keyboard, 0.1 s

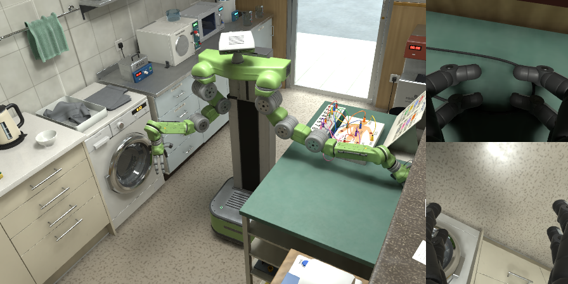R -424 1359 1751, 4 100 0, -1 0 -100, 126, tips 18 -74 147, 18 74 147, -18 74 147, -18 -74 147. L 862 1294 1344, 74 60 -30, -37 0 -93, 32, tips 18 24 130, 18 -24 130, -18 -24 130, -18 23 131. Base. Camera 2111, -5 57 82, 100 9 0

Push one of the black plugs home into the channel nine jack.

L> a15 s6 i1 j1 x1 ring 0 1 -1
